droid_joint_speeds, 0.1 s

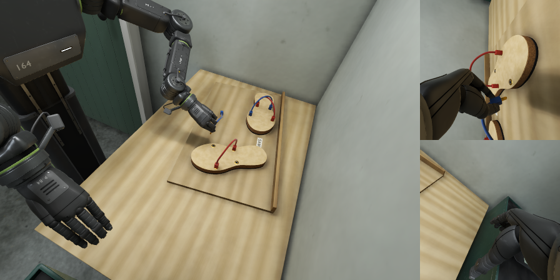R joints 91 62 -94 119 -124 69 -115, 522 -224 246, 0 0 -100, 100 0 0, 81, tips 13 -10 103, 18 89 104, 3 90 105, -11 90 102, -24 88 86. L joints 49 55 -83 114 -1 -65 42, 526 242 90, 38 51 -77, -86 50 -10, 3, tips 12 -27 105, 13 -49 106, 6 -37 56, -8 -35 50, -18 -34 45. Torso joints 779. Base. Camera 774 -258 638, -30 60 -74, 85 52 7

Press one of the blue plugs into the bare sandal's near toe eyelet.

[0.00, 0.00, 0.00, 0.01, 0.00, 0.00, 0.00, 0.00, 0.000, 0.000, 0.000, 0.000, 0.000, 0.000, 0.000, 0.000, 0.000, 0.000, 0.000, 0.000, 0.000, 0.000, 0.000, 0.02, -0.47, -0.24, -0.36, -0.49, -0.35, -0.39, 1.00, 0.000, 0.000, 0.000, 0.000, 0.000, 0.000, 0.000, 0.000, 0.000, 0.000, 0.000, 0.000, 0.000, 0.000, 0.000, 0.000, 0.000, 0.000, 0.00]
